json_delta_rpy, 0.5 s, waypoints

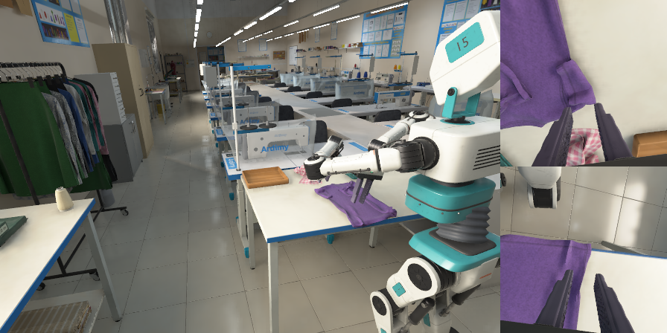R 299 193 106, 4 25 -97, 13 96 25, 33. L 563 202 106, 39 -6 -92, 14 99 -1, 34. Base. Camera -585 1014 743, 88 -30 -37, -34 -94 -5

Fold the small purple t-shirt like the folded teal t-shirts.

{"right": {"position": {"x": 8.8, "y": -13.6, "z": 0.1}, "rotation": {"roll": 0.1, "pitch": 0.0, "yaw": -2.6}}, "left": {"position": {"x": 9.2, "y": -26.8, "z": -0.2}, "rotation": {"roll": 0.0, "pitch": 0.0, "yaw": 0.5}}, "base": {"forward": 0.0, "left": 0.0, "turn_left": 3.9}}
